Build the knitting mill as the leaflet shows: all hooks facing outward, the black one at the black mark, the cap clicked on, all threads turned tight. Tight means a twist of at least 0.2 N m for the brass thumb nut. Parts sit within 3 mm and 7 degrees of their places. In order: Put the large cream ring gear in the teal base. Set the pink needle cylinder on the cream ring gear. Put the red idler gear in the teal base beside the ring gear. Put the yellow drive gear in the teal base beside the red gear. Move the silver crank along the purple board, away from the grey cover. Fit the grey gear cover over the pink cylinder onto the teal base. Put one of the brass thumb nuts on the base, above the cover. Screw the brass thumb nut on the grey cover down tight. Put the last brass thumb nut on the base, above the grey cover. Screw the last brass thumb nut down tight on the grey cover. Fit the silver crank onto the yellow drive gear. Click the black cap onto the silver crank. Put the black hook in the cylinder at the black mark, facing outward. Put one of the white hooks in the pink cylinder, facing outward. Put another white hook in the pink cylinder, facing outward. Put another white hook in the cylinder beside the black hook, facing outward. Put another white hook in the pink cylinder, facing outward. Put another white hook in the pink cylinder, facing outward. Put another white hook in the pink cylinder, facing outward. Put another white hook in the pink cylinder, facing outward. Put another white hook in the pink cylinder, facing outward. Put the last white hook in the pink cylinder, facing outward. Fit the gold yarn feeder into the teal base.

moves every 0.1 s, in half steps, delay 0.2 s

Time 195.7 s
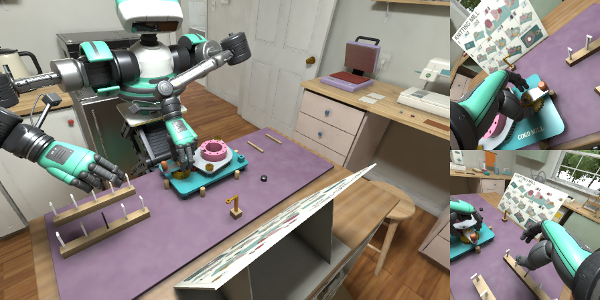C535 R441597352535589529588479457037t515521624i524573626m506572625r490540566l479539559e348569403 L475616395498600497436501577044t515483624i524424626m507424625r490459562l478460557e520549473

Lr500500502l500500501
Li500501500r500501503l501501502
L502492497t500495500i500503500m500502500r500501501l501501501e497476508
Re475492519 L506482499t500498500i500501500m500501500r500501501e498470513
L522470500t500495500i500503500m500503500
L542466502501500498500t500501500i500499500m499500500
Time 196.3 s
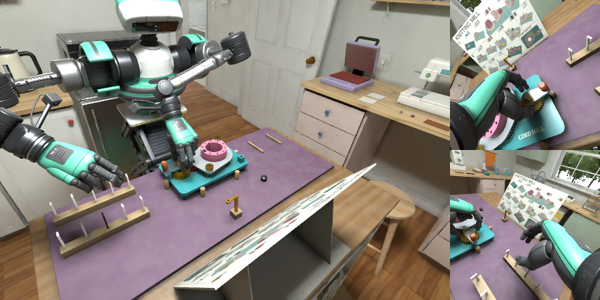C535 R441597352535589529588479457037t515521624i524573626m506572625r490540566l479539559e348569403 L476615395498600497436501577041t515481624i523426626m507425625r490460566l479461559e520549473

L571474505
R502502497 L591482505m500499500
L608486506e552482562
L612490506503502499500e551484567
